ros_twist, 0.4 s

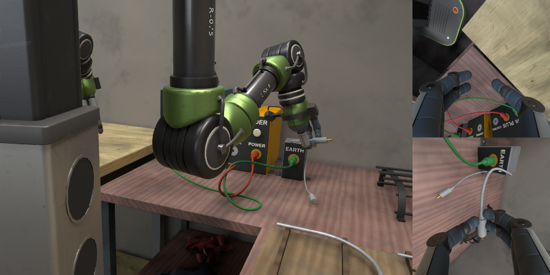R 413 -507 1029, 53 -53 -66, 70 -16 69, 6, tips 0 -11 143, 12 10 146, -12 13 146. L 455 84 1023, 9 -19 -98, 92 39 1, 33, tips 0 26 145, 12 -24 147, -12 -24 147. Base. Camera -425 -260 1219, 97 4 -23, 5 -100 4

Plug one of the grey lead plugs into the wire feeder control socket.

right_twist: {linear: {x: 0.076, y: 0.113, z: 0.000}, angular: {x: -0.32, y: 0.55, z: 0.94}}
right_gripper: {position: 0.000}
right_thumb: {thumb_x: 0.000, thumb_y: 0.000, thumb_z: 0.000}
right_index: {index_x: 0.000, index_y: 0.000, index_z: 0.000}
right_middle: {middle_x: 0.000, middle_y: 0.000, middle_z: 0.000}
left_twist: {linear: {x: 0.000, y: 0.000, z: 0.000}, angular: {x: 0.00, y: 0.00, z: 0.00}}
left_gripper: {position: 0.033}
left_thumb: {thumb_x: 0.000, thumb_y: 0.000, thumb_z: 0.000}
left_index: {index_x: 0.000, index_y: 0.000, index_z: 0.000}
left_middle: {middle_x: 0.000, middle_y: 0.000, middle_z: 0.000}
cmd_vel: {linear: {x: 0.000, y: 0.000}, angular: {z: 0.000}}
